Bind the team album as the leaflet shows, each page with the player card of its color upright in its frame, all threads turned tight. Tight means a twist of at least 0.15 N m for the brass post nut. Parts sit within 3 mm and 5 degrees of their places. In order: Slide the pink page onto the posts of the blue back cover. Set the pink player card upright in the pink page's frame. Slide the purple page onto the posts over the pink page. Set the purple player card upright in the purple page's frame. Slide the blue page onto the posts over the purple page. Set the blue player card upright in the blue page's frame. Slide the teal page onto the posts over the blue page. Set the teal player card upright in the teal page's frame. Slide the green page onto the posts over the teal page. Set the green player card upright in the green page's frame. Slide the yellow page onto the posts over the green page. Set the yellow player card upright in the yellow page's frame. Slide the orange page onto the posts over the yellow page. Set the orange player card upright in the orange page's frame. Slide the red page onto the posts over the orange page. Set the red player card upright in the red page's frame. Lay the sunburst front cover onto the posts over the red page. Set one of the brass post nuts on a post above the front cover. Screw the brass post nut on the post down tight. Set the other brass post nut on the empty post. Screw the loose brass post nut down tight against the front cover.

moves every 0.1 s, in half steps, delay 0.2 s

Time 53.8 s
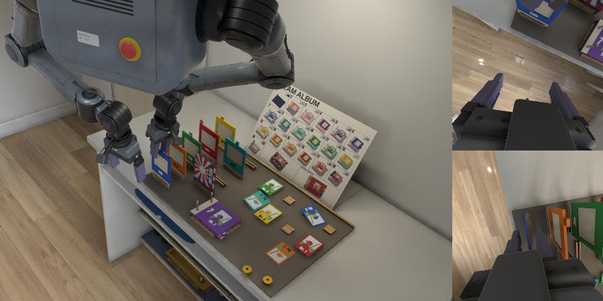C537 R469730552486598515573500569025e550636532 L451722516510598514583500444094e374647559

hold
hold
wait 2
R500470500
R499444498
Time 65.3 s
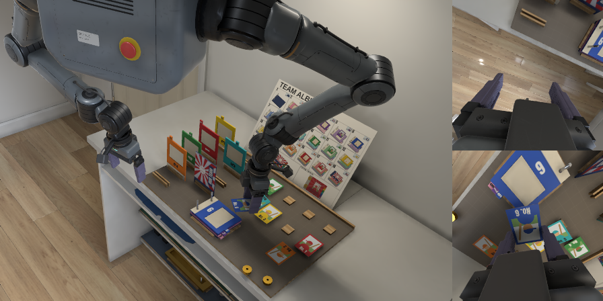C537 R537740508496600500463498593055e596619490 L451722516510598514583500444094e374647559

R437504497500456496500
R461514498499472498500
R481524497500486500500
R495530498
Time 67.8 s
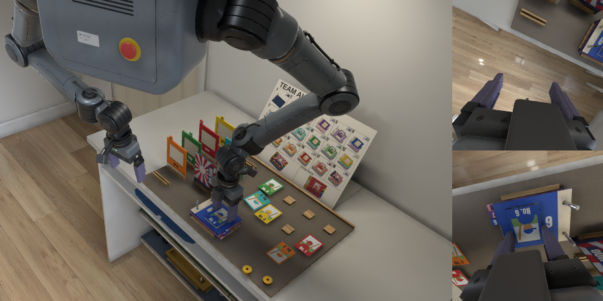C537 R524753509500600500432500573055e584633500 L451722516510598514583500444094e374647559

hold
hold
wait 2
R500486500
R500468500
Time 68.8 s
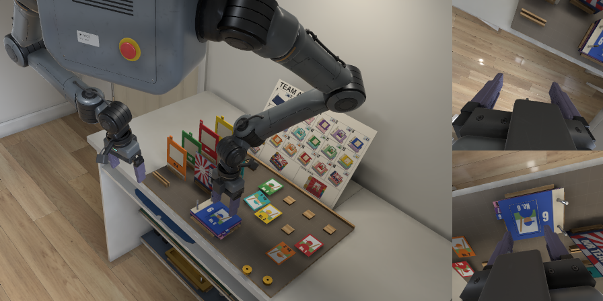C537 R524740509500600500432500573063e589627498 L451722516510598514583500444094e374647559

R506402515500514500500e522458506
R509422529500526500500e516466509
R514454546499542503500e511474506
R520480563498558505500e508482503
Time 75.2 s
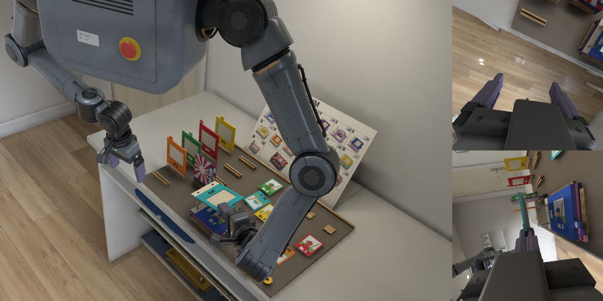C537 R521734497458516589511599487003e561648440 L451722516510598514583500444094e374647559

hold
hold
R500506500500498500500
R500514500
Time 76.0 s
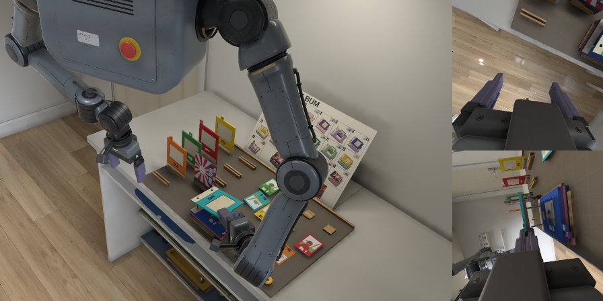C537 R521739497457517589512598487003e557651441 L451722516510598514583500444094e374647559

R500506500
hold
hold
hold
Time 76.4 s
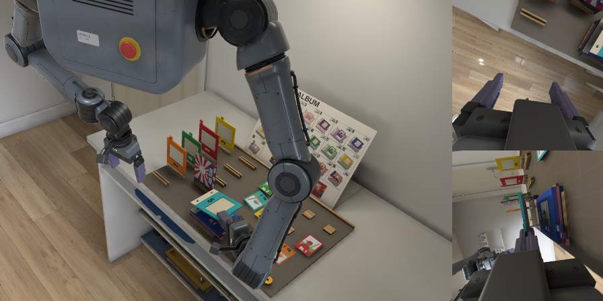C537 R521741497457517589512598487003e554652441 L451722516510598514583500444094e374647559

R498504501
R498510501499500498500
R498518501497500497500
R499524503495500498500
R499520503497500497500
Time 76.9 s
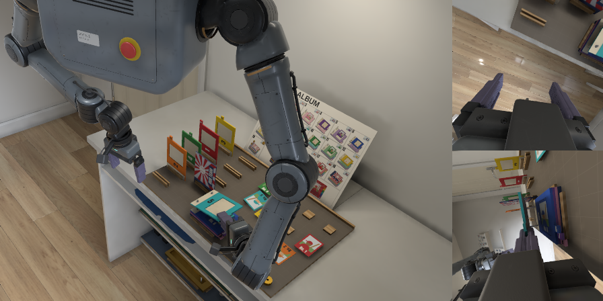C537 R521742497457518589513598487003e552653441 L451722516510598514583500444094e374647559

R497520503494500496524
R499510503
hold
hold
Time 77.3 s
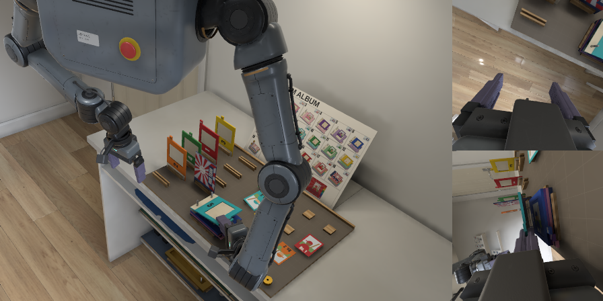C537 R521746497458520588514598484003e550655442 L451722516510598514583500444094e374647559

hold
hold
hold
hold
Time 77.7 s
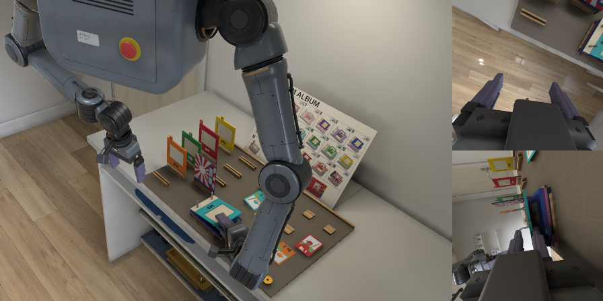C537 R521746497457521588515598484027e550654442 L451722516510598514583500444094e374647559

hold
hold
R506500489
R512500476
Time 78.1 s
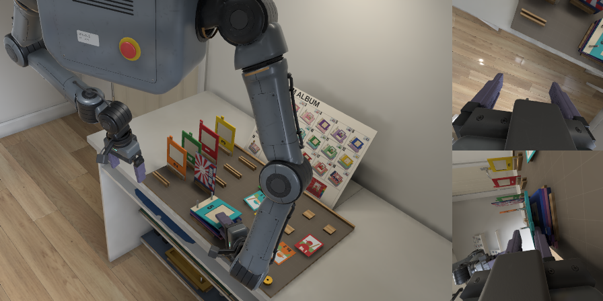C537 R521746497457521588515598484028e551654442 L451722516510598514583500444094e374647559

R516494464
R517484466e517482472
R514458482501498497500
R508434499500496494500
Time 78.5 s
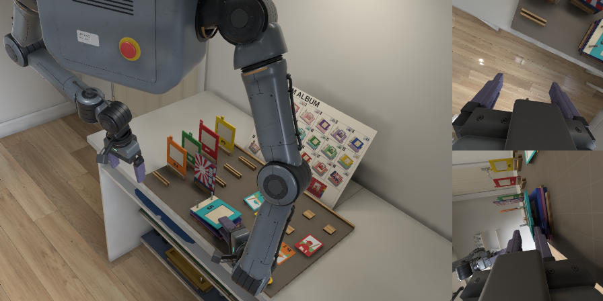C537 R524745490457521588515598484027e551652438 L451722516510598514583500444094e374647559

R511450517498486484500
R514482531497472471540
R519504548496458457540e602440563
R527516558493448445540e602428574
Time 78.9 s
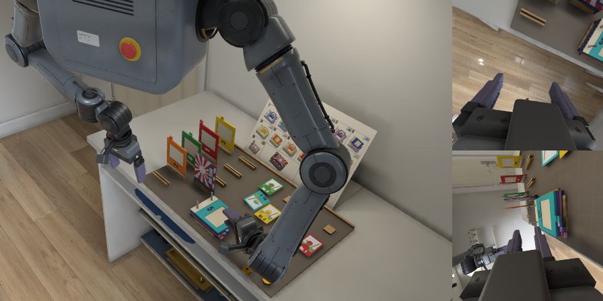C537 R526735493451528583529595485027e574640442 L451722516510598514583500444094e374647559

R534520564492442436540
R536520565491438435540
R539520566491436433540
R544522569492436430540
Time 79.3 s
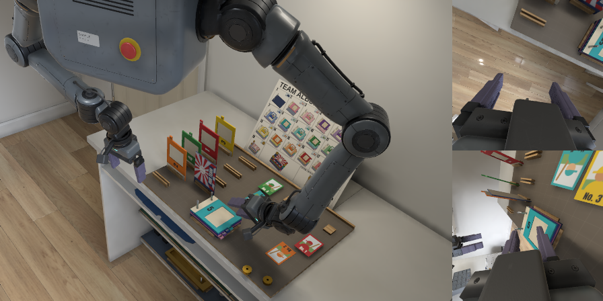C537 R533739507441557557571570502050e593625458 L451722516510598514583500444094e374647559

R548522572492436430527
R548520573490436431500
R547516570490442437500e500494592
R543512565493448445500e493500591
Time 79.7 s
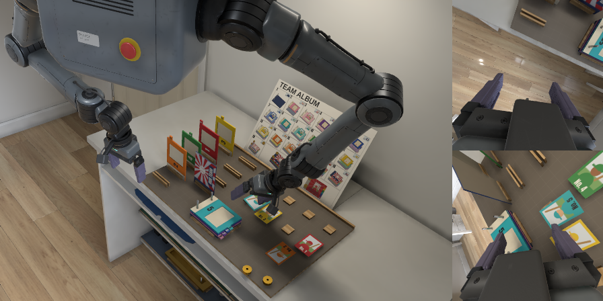C537 R543744521460587528588528539092e599618474 L451722516510598514583500444094e374647559

R534510549496462457500
R521506531497476471500
R510504515497488486500
hold
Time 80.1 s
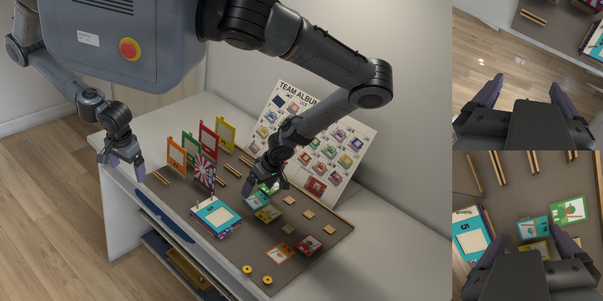C537 R551745532484597516577503563092e597618488 L451722516510598514583500444094e374647559

hold
hold
R500508500502500499460
R503516497502500499460
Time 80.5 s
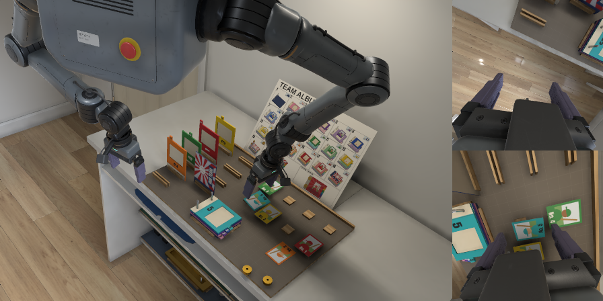C537 R551746532485598515576502565092e597619489 L451722516510598514583500444094e374647559

R503526492500502500460
R506532493
R505528496501500502460
R503520497502500499460
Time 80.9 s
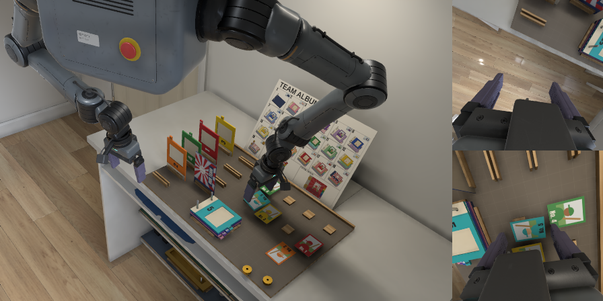C537 R552751531485598515577501564073e595622490 L451722516510598514583500444094e374647559

R503510497502500499463
R500504500500500500500
R500502500
R498504501
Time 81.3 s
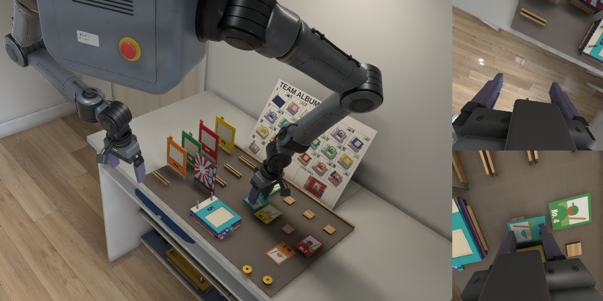C537 R553754531485598516577501564035e594623490 L451722516510598514583500444094e374647559

R498510501
R499512503
R499510503
R498508501
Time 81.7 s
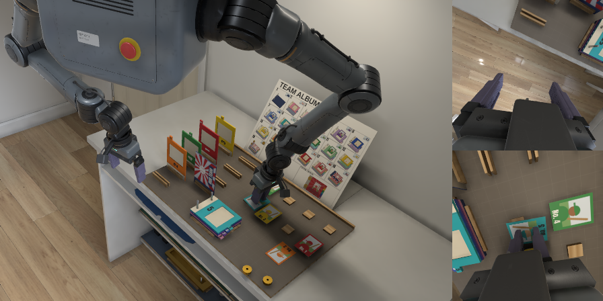C537 R552756531485598516577501564022e593625490 L451722516510598514583500444094e374647559

R497504497
R493502494
R490502491
R490500491500500500540
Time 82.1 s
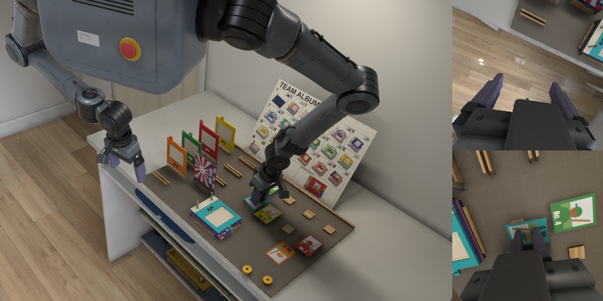C537 R552756531486598516577501564022e593625491 L451722516510598514583500444094e374647559

R493494492500500500540
R500486496500500500540
R506474498500500500540e514480497
R507468495500500500540e517474493
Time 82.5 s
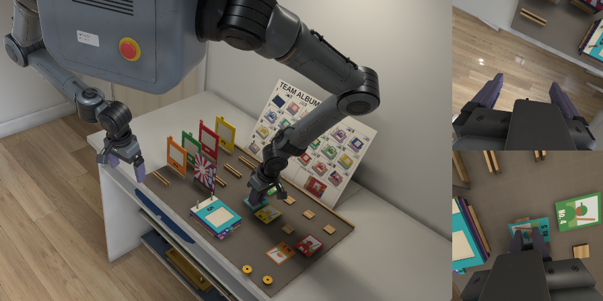C537 R550755529486598516577501564024e593625489 L451722516510598514583500444094e374647559

R505472496500500500540
R503482497500500500535
R499490498
hold
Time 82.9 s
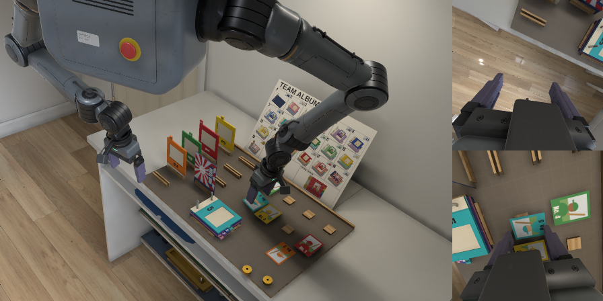C537 R552749529486598516577501564076e596620488 L451722516510598514583500444094e374647559

hold
hold
R500512506499498503500
R501524508499496503500
R499530509
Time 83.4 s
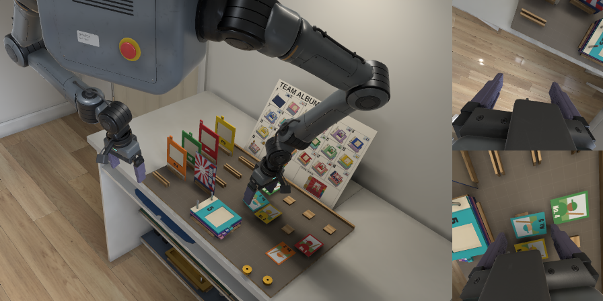C537 R552749529485598516577501564088e596620488 L451722516510598514583500444094e374647559

R498530505
R498524505
R497518503
R498510501
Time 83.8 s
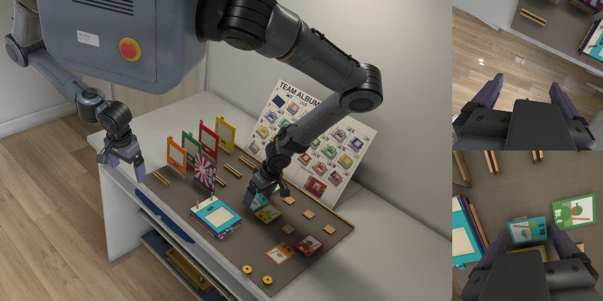C537 R551755530484598515575502566088e593625491 L451722516510598514583500444094e374647559

hold
hold
R501500502500500500460
R500500500500500500460
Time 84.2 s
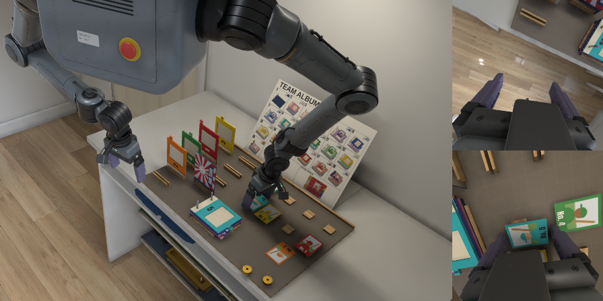C537 R551757530484598515576502565088e592626491 L451722516510598514583500444094e374647559

R500500500500500500460
hold
R500500500500500500460
R500500500500500500490
R500500500500500500490
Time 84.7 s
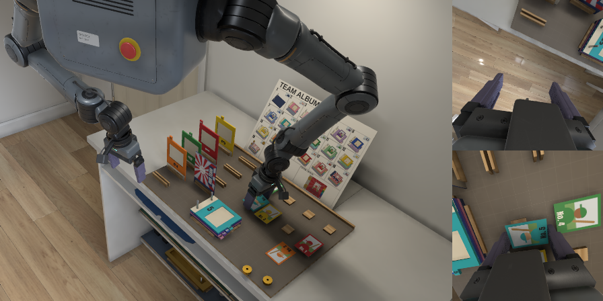C537 R551757531484598515576502565075e592626491 L451722516510598514583500444094e374647559

R500500500500500500490
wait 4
R500476500
R500452500500498500500
R499442498500490500500e524460490
R493446492500480500500e521462494
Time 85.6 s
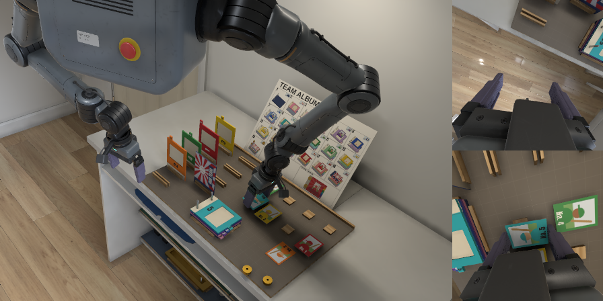C537 R551752531485598515575502566075e595622489 L451722516510598514583500444094e374647559

R486464486501460497500e513472506
R481486479500440496500
R474494478500424494500
R470494473499414492500
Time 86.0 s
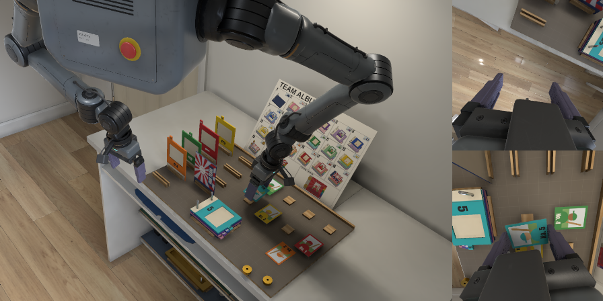C537 R548744528482598511552500585075e598616491 L451722516510598514583500444094e374647559

R471492471500412494500e491502527
R473492470500410494500e490506523
R473494470502408493500e489510521
R472494472502408493500e486512525
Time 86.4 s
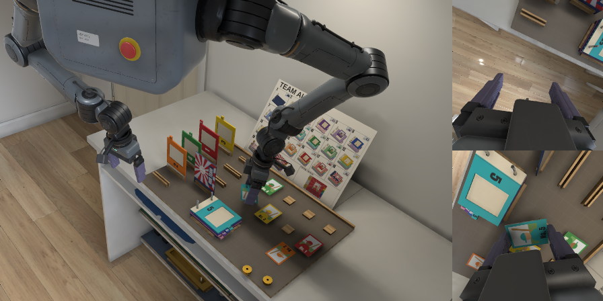C537 R542742521484599499488499599075e596616497 L451722516510598514583500444094e374647559

R471494471502410493500e487512520
R475492473502410495500e486512518
R473492474506410498500e489512511
R473494474506410500500e490516502
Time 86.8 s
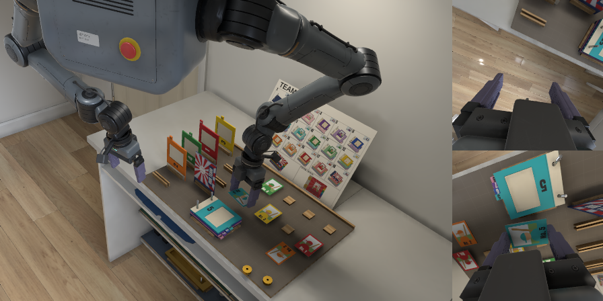C537 R536741515492599492426500568075e593619501 L451722516510598514583500444094e374647559

R473494474506408500500e491514504
R472492477506408500500e492516497
R472492477507410502500e492514497
R473494474507412502500e494512496
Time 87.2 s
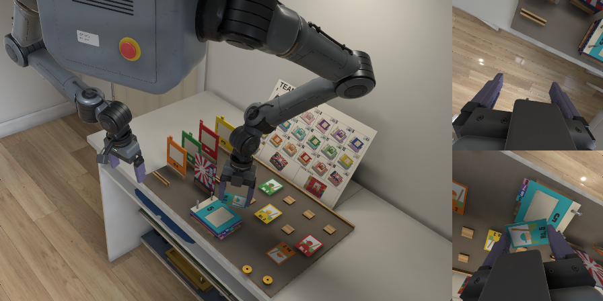C537 R530739510498600494400498504075e591622502 L451722516510598514583500444094e374647559

R474494478509416501500e496514489
R476494482506426500500e496512491
R484502487504446500500e494512491
R488514492503464501500e495516487
